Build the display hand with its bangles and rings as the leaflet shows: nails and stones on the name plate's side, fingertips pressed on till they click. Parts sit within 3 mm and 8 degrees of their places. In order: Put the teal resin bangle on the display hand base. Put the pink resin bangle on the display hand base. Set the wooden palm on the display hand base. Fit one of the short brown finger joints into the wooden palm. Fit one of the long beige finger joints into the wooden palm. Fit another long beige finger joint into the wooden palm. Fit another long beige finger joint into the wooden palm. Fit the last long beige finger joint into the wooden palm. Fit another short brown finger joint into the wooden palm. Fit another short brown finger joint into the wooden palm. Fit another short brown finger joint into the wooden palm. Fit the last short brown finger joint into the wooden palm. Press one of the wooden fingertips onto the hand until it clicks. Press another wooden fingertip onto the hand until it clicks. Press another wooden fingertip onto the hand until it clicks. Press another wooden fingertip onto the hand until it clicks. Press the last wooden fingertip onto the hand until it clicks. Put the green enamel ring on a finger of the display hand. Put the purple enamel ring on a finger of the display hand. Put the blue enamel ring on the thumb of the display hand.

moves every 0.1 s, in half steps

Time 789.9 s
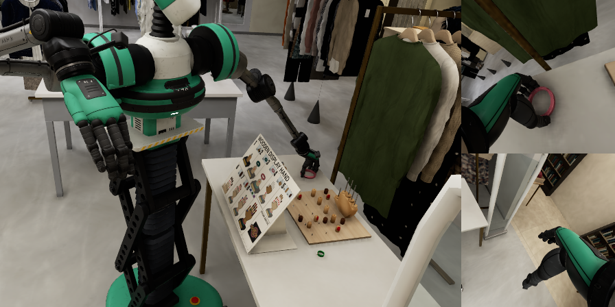C529 R457586390501600499572499431096t515488623i521606624m504606625r487607622l472604602e369570441 L620735637499600500421499439069t515493625i522409625m504408625r487415622l474416611e545624609

L494506497e482514502
Le480518502
L494508497e478520502
Le482518500
L494508495e482520498
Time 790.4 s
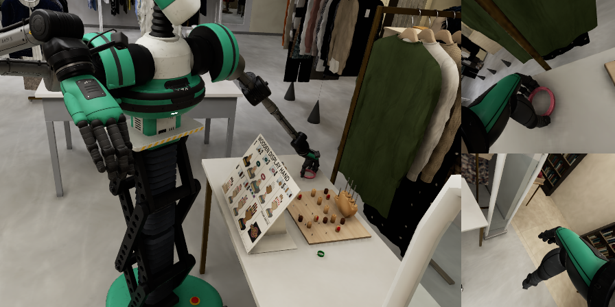C529 R457587390501600499572499431096t515488623i521606624m504606625r487607622l472604602e369570441 L620734637499600500421499439069t516493625i522409625m504408625r487415622l474416611e541628610

Le482520494
Le483522490
L494510495e483522488
Le485524489
Le485524485
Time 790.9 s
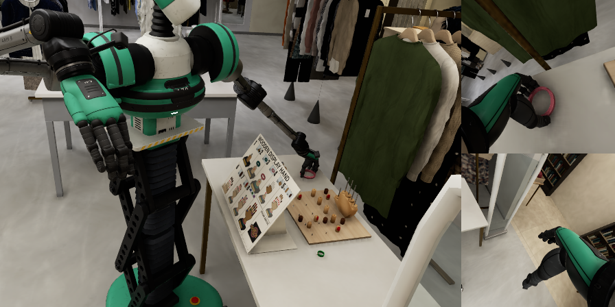C529 R457586390501600499572499431096t515488623i521606624m504606625r487607622l472604602e368569441 L620734637500600500421500439069t515493625i522409625m504408625r487415622l474416611e536632609

Le488524483
L494510495t501468495i499522499m501513500r501503499e488524481
Le490526479
L497512494e492522475
L497512494e496520474
